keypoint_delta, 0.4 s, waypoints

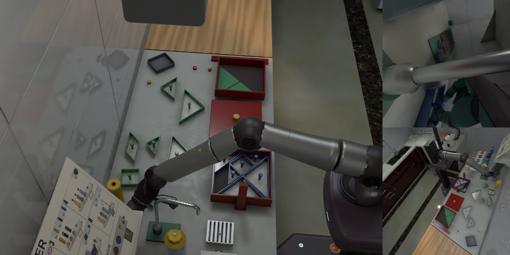R -244 1323 657, -60 80 -3, -13 -14 -98, 6, tips 15 32 124, 15 63 125, 6 43 74, -10 40 66, -22 39 60. Base. Camera 1363, 0 76 65, 100 0 0

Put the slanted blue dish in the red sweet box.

R500504500499499494501500505t501505499i501495499m500500500r500500500l500500500 B500500500
